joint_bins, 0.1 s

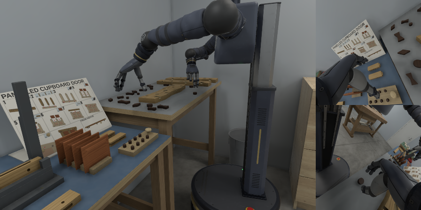R joints 49 60 -78 139 80 -55 -34, 252 -96 902, -1 4 -100, -26 97 4, 43, tips 15 18 124, 24 76 125, 6 76 125, -10 40 66, -21 39 60. L joints 46 87 -55 122 58 -54 44, 470 382 973, 0 0 -100, -100 0 0, 96, tips 15 12 123, 21 -106 124, 4 -106 125, -13 -107 122, -28 -104 102. Torso joints 723. Base. Camera 92 1173 1133, 30 -91 -27, -95 -30 -5

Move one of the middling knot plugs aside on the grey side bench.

126 128 127 127 126 130 126 115 128 128 128 128 128 128 128 128 128 128 128 128 128 128 128 128 129 128 128 128 129 128 255 128 128 128 128 128 128 128 128 128 128 128 128 128 128 128 128 128 128 128
